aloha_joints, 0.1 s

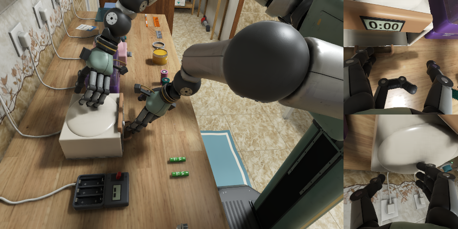R joints -66 144 49 88 -27 10 30, 723 -163 127, 46 39 -79, -52 85 11, 70, tips 0 -45 145, 23 42 146, 0 43 147, -23 43 147. L joints 102 -7 -119 94 -47 -28 -87, 563 -170 37, 57 -29 -77, -18 -96 23, 117, tips 0 70 145, 23 -65 146, 0 -64 148, -23 22 97. Torso joints 735. Camera 569 393 561, -16 -72 -68, -99 13 9
[1.787, -0.127, -2.072, 1.641, -0.824, -0.495, -1.517, 0.92, 0.000, 0.070, 0.145, 0.023, -0.065, 0.146, 0.000, -0.064, 0.148, -0.023, 0.022, 0.097, -1.143, 2.507, 0.857, 1.541, -0.472, 0.182, 0.527, 0.55, 0.000, -0.045, 0.145, 0.023, 0.042, 0.146, 0.000, 0.043, 0.147, -0.023, 0.043, 0.147, 0.735]

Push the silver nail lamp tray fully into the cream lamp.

[1.787, -0.122, -2.077, 1.634, -0.809, -0.491, -1.537, 0.95, 0.000, 0.070, 0.145, 0.023, -0.065, 0.146, 0.000, -0.069, 0.144, -0.023, 0.022, 0.097, -1.149, 2.513, 0.851, 1.544, -0.472, 0.168, 0.522, 0.56, 0.000, -0.045, 0.145, 0.023, 0.041, 0.147, 0.000, 0.043, 0.147, -0.023, 0.043, 0.147, 0.734]
